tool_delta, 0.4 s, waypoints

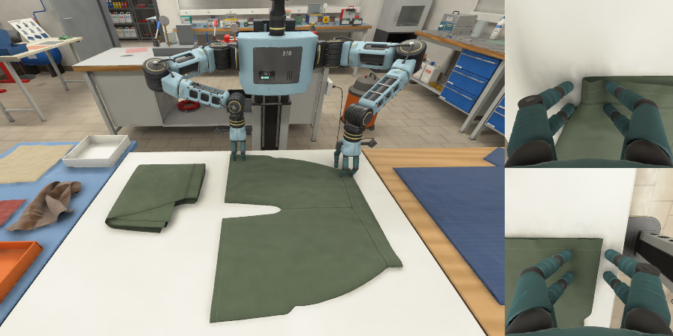R -64 555 792, 1 100 -5, -1 5 100, 44, tips 19 -30 131, 19 30 131, -19 30 131, -19 -30 131. L 345 555 681, 0 100 -5, 1 -5 -100, 43, tips 19 30 131, 19 -29 131, -19 -29 131, -19 30 131. Base. Camera 571, -1 62 78, 100 1 0

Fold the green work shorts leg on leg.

R501498502501500500491t500505500i500496500m500495500r500505500 L500501503500500500491t500495500i500504500m500504500r500495500 B500500500
